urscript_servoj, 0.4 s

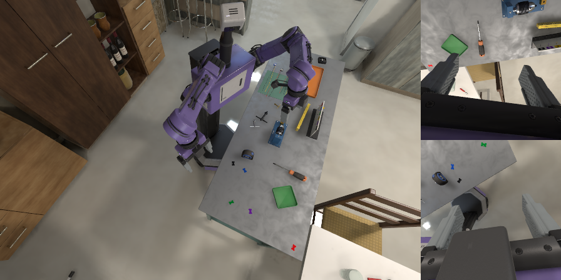R joints 159 -13 -65 80 79 -122 -19, 410 -457 460, 20 8 -98, 9 -99 -7, 94. L joints 142 2 71 62 86 125 -165, 491 -8 427, 20 9 -98, -9 99 7, 94. Torso joints 747. Base. Camera 638 -586 1119, -35 28 -89, 64 77 -1
servoj([2.7685, -0.2248, -1.1273, 1.4048, 1.3851, -2.1232, -0.3230]) # right
rq_move(0) # right
servoj([2.4727, 0.0416, 1.2354, 1.0762, 1.5051, 2.1767, -2.8863]) # left
rq_move(0) # left
set_torso([0.747])
set_base([0.000, 0.000, 0.0000])

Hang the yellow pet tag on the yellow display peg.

servoj([2.7696, -0.2287, -1.1260, 1.4064, 1.3857, -2.1239, -0.3206]) # right
servoj([2.4607, 0.1569, 1.2403, 1.1955, 1.5032, 2.1360, -2.7271]) # left
rq_move(55) # left
set_base([0.000, 0.000, -0.0005])
